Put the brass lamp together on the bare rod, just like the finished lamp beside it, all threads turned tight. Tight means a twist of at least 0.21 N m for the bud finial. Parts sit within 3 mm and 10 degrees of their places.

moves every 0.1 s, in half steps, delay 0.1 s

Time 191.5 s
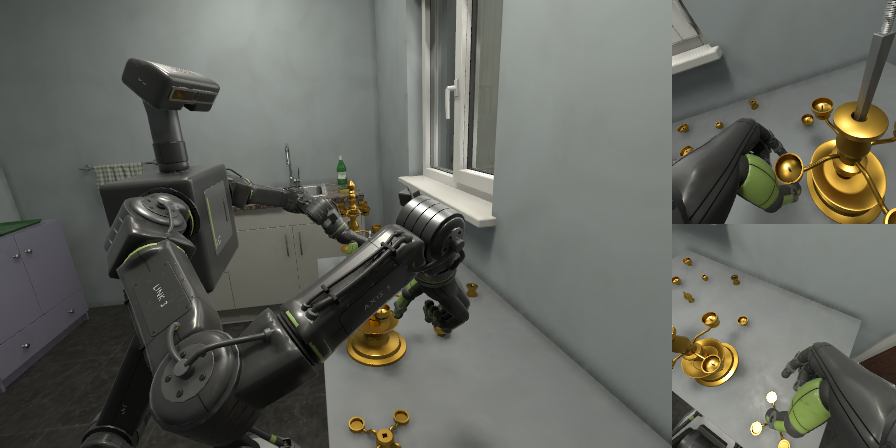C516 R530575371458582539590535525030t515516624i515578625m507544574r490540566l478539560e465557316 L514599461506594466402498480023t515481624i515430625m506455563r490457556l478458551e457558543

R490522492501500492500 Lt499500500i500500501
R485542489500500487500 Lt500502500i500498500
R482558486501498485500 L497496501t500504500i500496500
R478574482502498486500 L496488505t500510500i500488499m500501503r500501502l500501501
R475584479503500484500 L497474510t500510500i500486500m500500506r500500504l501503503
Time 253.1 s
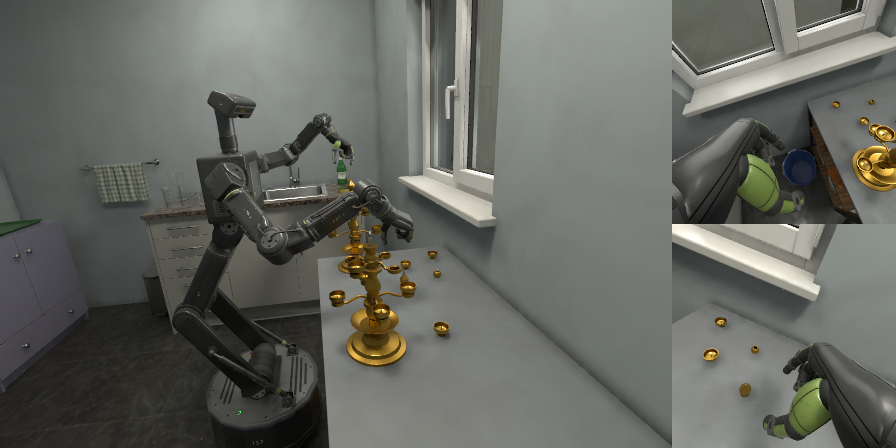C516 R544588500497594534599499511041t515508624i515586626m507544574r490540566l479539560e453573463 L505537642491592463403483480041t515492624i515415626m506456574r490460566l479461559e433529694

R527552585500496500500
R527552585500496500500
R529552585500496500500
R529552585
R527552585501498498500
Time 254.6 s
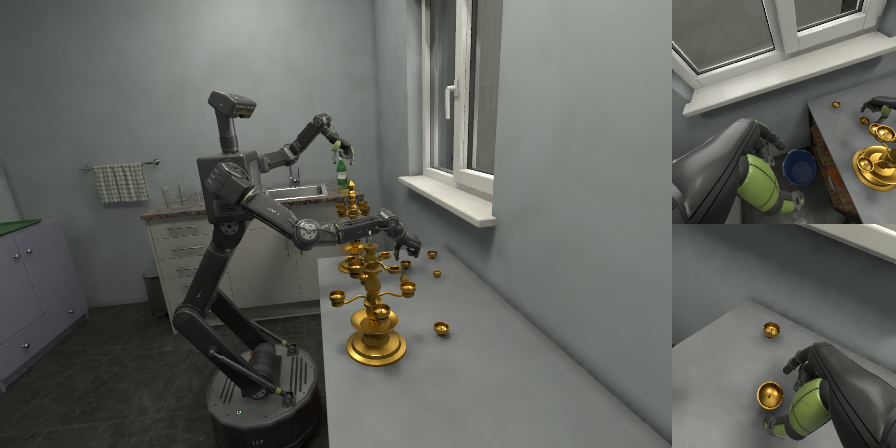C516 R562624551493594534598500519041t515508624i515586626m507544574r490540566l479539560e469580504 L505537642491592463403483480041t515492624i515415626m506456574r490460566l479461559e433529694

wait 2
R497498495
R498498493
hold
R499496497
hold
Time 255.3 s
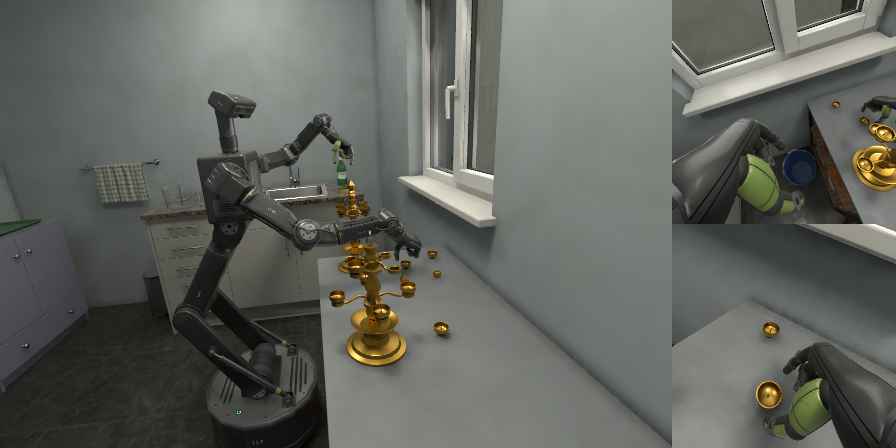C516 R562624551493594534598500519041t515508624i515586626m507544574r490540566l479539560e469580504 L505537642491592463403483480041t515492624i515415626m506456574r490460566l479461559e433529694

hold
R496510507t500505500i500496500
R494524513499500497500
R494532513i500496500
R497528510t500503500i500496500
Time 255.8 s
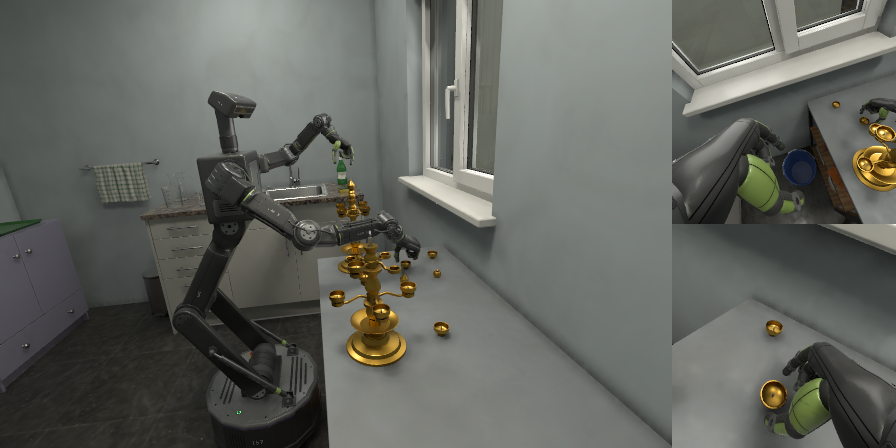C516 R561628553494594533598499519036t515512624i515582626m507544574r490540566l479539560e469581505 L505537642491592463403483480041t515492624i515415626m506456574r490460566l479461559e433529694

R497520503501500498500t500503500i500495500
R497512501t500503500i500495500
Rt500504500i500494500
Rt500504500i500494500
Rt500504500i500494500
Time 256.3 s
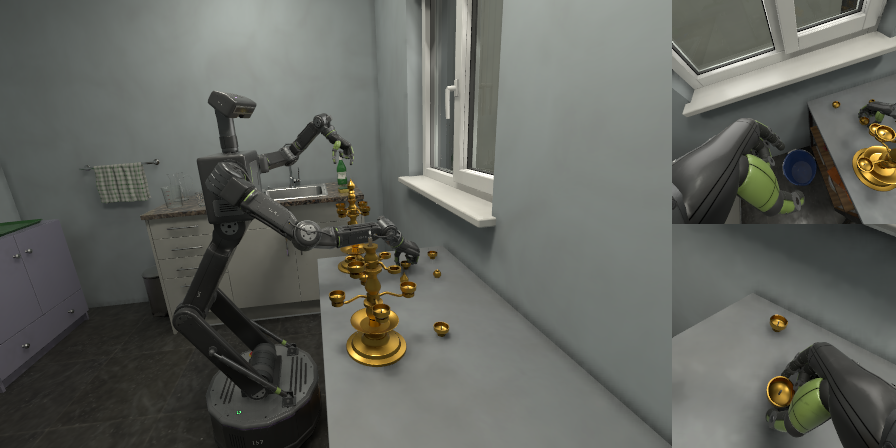C516 R561632554495594533598499519027t515517624i515574626m507544574r490540566l479539560e468582507 L505537642491592463403483480041t515492624i515415626m506456574r490460566l479461559e433529694

Rt500504500i500493500
Rt500501500i500497499
R497498497t500507499i501493498m500500499r500500499l500500499
Rt501512498i502489497m500500497r500500497l501500497
Rt501514497i502488497
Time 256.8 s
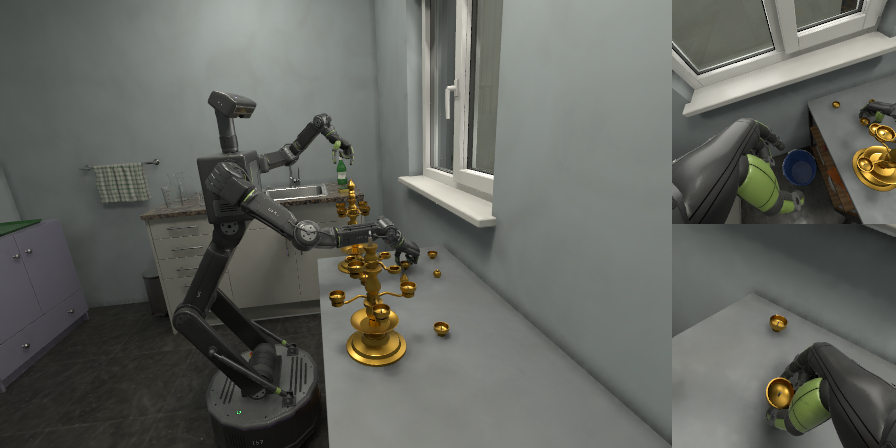C516 R561632554495594533598498519023t515518624i515570625m507544573r490540565l479539559e468582507 L505537642491592463403483480041t515492624i515415626m506456574r490460566l479461559e433529694

Rt501514497i502487497m500500497r500500497l501501497
Ri501487497m500500497r500500497l501500497
Rm500500497r500500497l500500498
Rm500500497r500500497l500500498
L498496499
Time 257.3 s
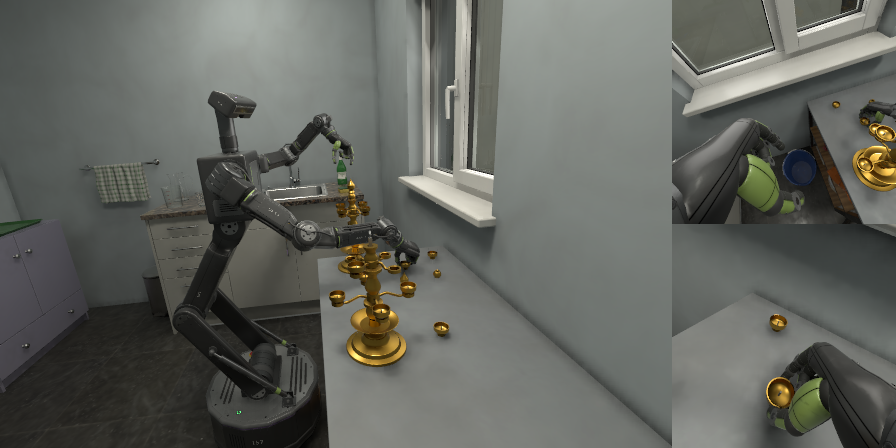C516 R561632554495594533598498519022t515520624i515570625m507544568r490540560l479539555e468582507 L505537642491592463403483480041t515492624i515415626m506456574r490460566l479461559e433529694

R499494497m500500497r500501497l500501498 L498488512500498500500
R499490497 L498480525
R498486499m500500497l500501498 L501476530500498500500
R498484499 L503476528
R499482497t500513498m500501498r499501499l500501499 L503484516
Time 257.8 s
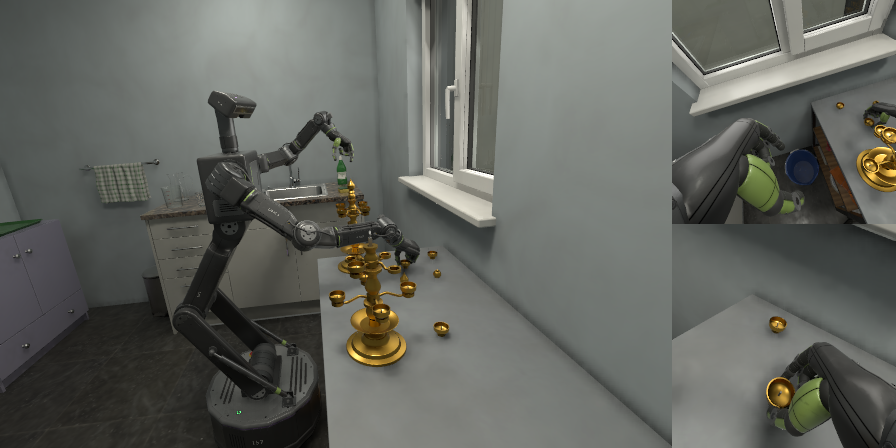C516 R561631554495594533598498519022t515520624i515570625m507544564r490541557l479541552e468582507 L506534648491592462404482479041t515492624i515415626m506456574r490460566l479461559e432528694

R499478497
R499472497500504500500
R502462501500508500500r500502499
R506448502500510500500
R510434503500512500500
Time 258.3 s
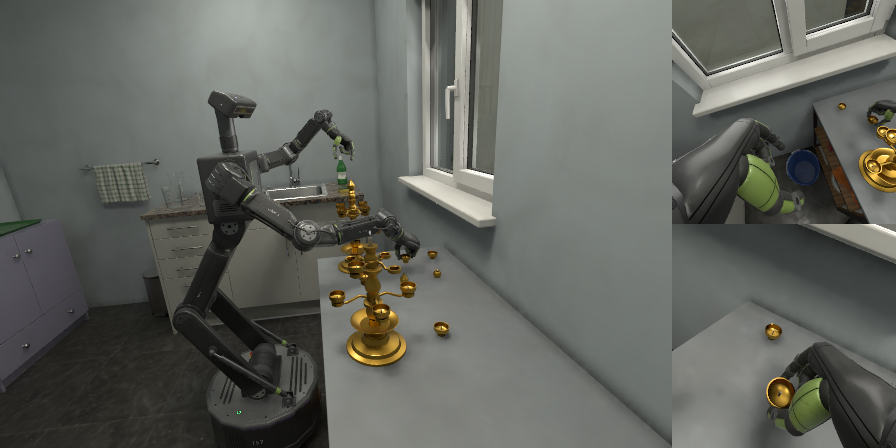C516 R562624554496594533599499515023t515519624i515570625m507545562r490543556l478541551e468581505 L507533649491592463404482479041t515492624i515415626m506456574r490460566l479461559e432527694

R513418504500516500500e519474500
R513408506499520502500e524468504
R513400506499522502500e525464508
R508398509500522500500
R503396509500522500500
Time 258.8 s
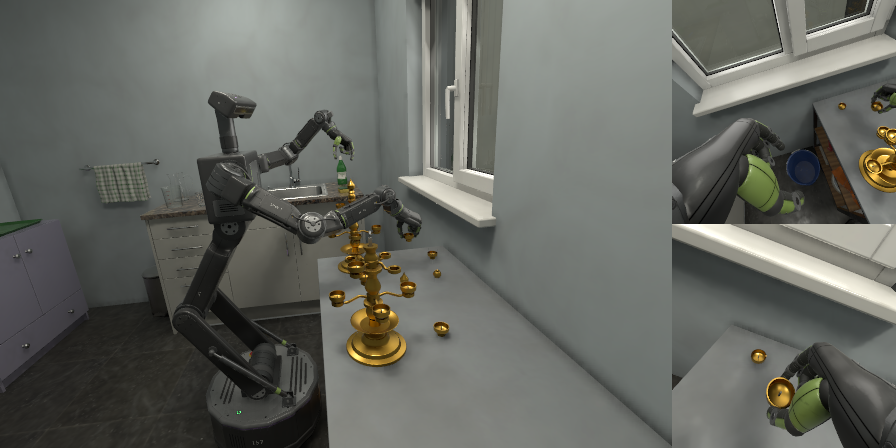C516 R566601556501594534600499498023t515519624i515570625m507545562r490543556l478541551e473575506 L507533649491592463404482479041t515492624i515415626m506456574r490460566l479461559e432527694

R499396510500522500500
R492398510500522500500
R487402508500524500500
R485414506500522500500
R483428507499518502500
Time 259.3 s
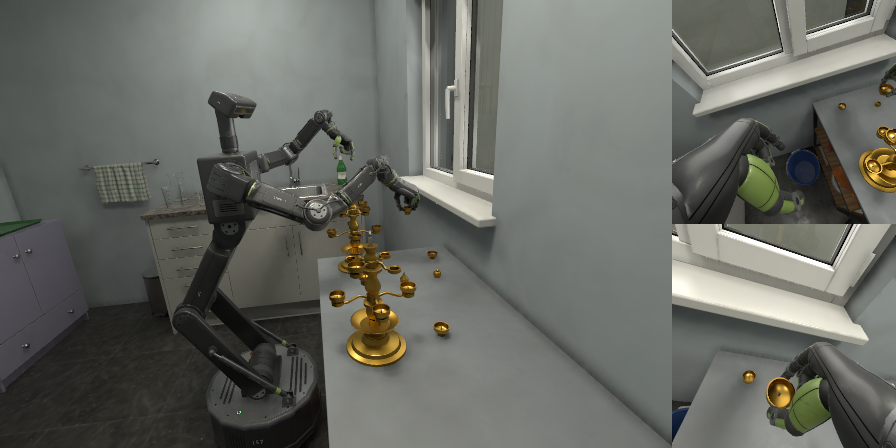C516 R565574559509594533597499477023t515519624i515570625m507545562r490543556l478541551e479565510 L507533649491592463404482479041t515492624i515415626m506456574r490460566l479461559e432527694

R482444505499512502500
R485458501500508500500
R492478499500506500500
R496490499
hold
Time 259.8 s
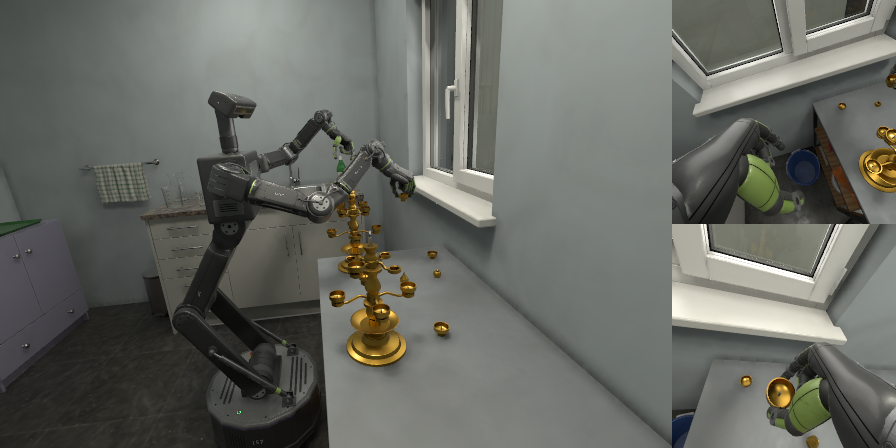C516 R562563560511594532595500467023t515519624i515570625m507545562r490543556l478541551e481560513 L506533649491592463404482479041t515492624i515415626m506456574r490460566l479461559e432527694

hold
hold
hold
L497496497
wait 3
B500500498
B499501491
B499502480
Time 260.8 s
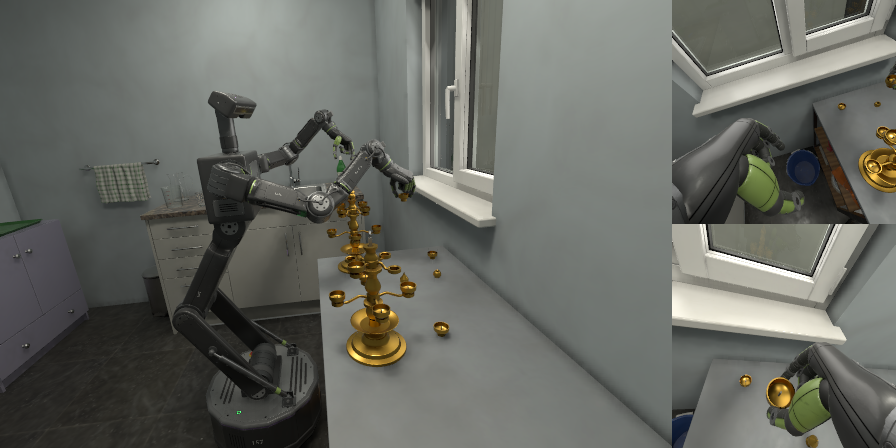C516 R562563560511594532594500467023t515519624i515570625m507545562r490543556l478541551e481560513 L507533649491592463404482480041t515492624i515415626m506456574r490460566l479461559e433527694

R497496497 B498503468
B498504458
B498506450
B497507442
B497507435
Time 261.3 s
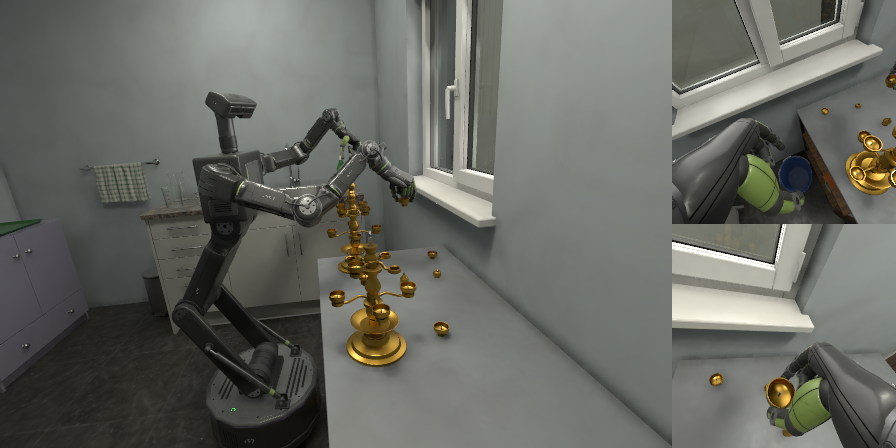C516 R558563537516594530589500454023t515519624i515570625m507545562r490543556l478541551e472560504 L516533633486592464402482494041t515492624i515415626m506456574r490460566l479461559e447527690

B497507429
B496508425
B496509422
B496509420
B496509420
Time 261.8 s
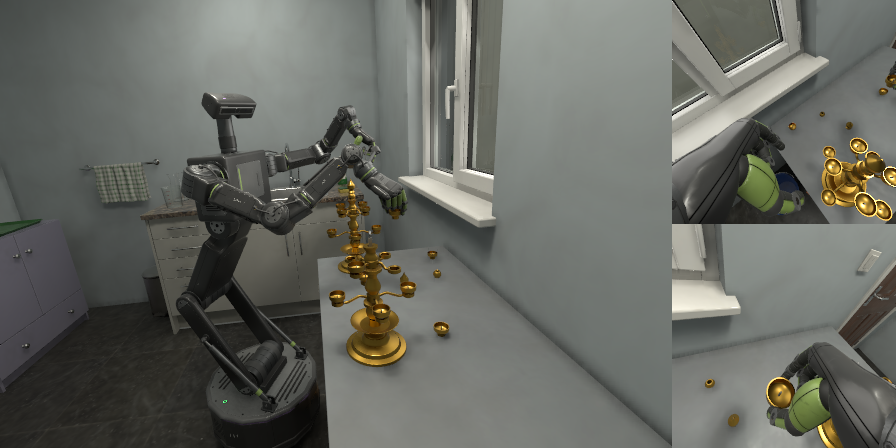C516 R541563497523594525572500431023t515519624i515570625m507545562r490543556l478541551e451560489 L528533601476592470404482521041t515492624i515415626m506456574r490460566l479461559e476527675

B496508421
B497508424
B497508429
B497507435
B497506442
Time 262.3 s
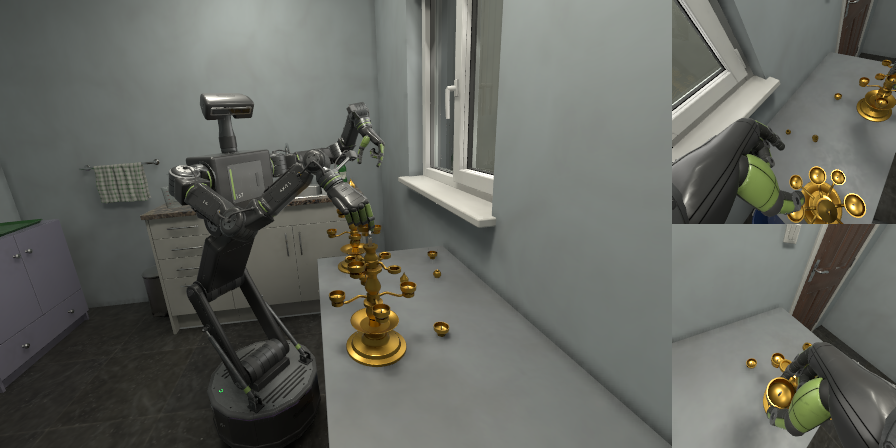C516 R513563462529594517550500413023t515519624i515570625m507545562r490543556l478541551e424560480 L530533566469592478414482547041t515492624i515415626m506456574r490460566l479461559e502527650

B498505450
B498504459
B498503469
L496498499 B499502480
B500501490
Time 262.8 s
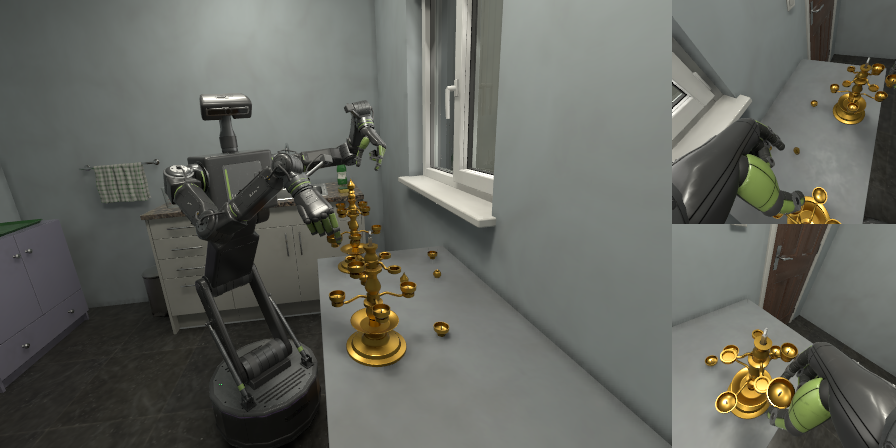C516 R494563447532594512536500407023t515519624i515570625m507545562r490543556l478541551e406560479 L526533546466592483422482560041t515492624i515415626m506456574r490460566l479461559e513527632

hold
hold
hold
hold
R500504494
R502512488
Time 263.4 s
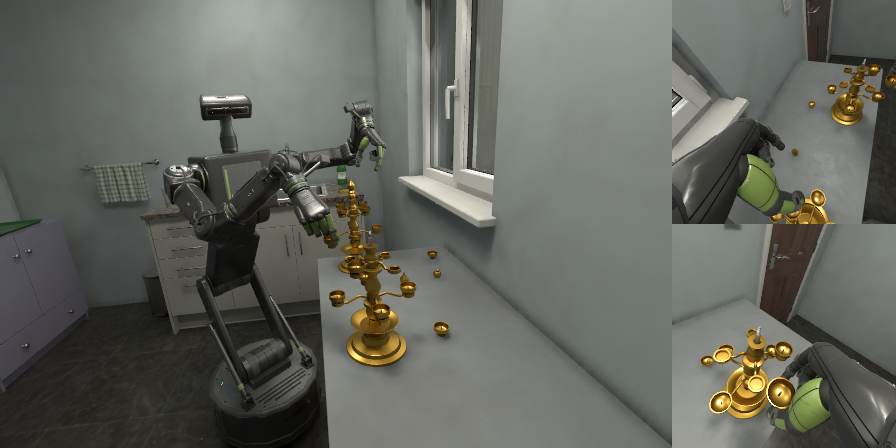C516 R493563446532594512535500406023t515519624i515570625m507545562r490543556l478541551e405560478 L526533545465592483423482561041t515492624i515415626m506456574r490460566l479461559e514527630

R505518491501500498500
R507518498
R504510501
hold
hold
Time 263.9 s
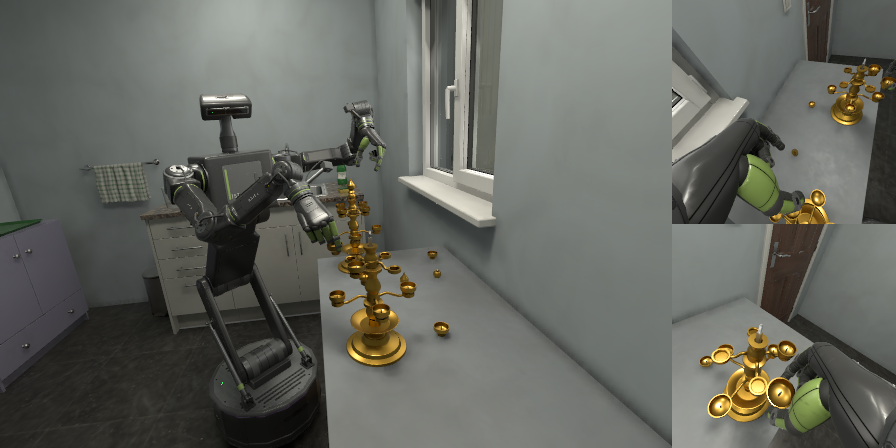C516 R495567444532594512535500406023t515519624i515570625m507545562r490543556l478541551e405561479 L526533545465592483423482561041t515492624i515415626m506456574r490460566l479461559e514527630

R506498500502500501500
R519500500
R529500501504500501500
R531502502506500502500
R527502500
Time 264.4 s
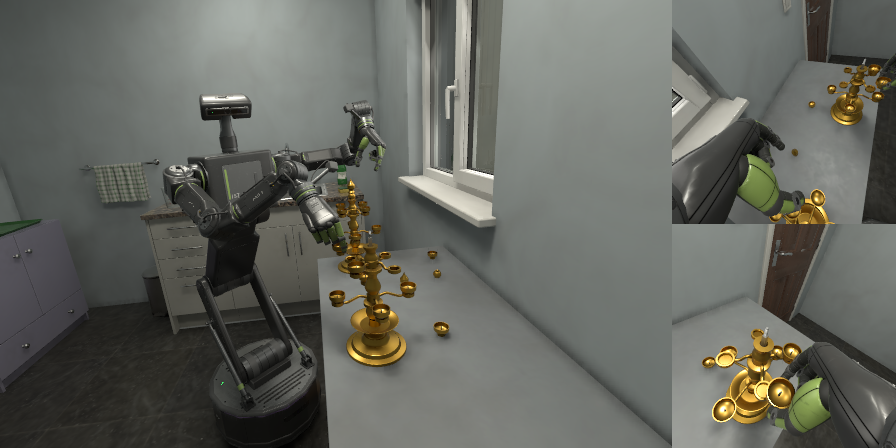C516 R499568444531594514535502406023t515519624i515570625m507545562r490543556l478541551e409558481 L526533545466592483423482561041t515492624i515415626m506456574r490460566l479461559e514527630

R521504500502498501500
R510504501
R500506500
R496510501
R496514501
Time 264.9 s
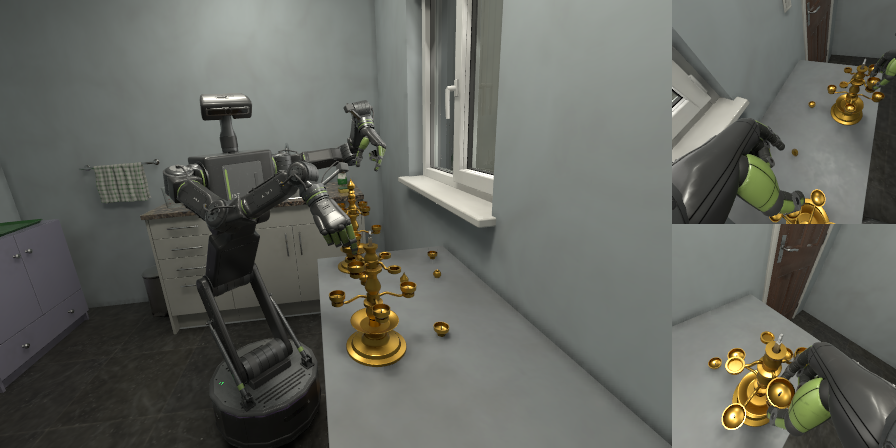C516 R504570445530594516536505407023t515519624i515570625m507545562r490543556l478541551e413554483 L526533545465592483423482561041t515492624i515415626m506456574r490460566l479461559e514527630

R496514501
R496510501
hold
hold
hold
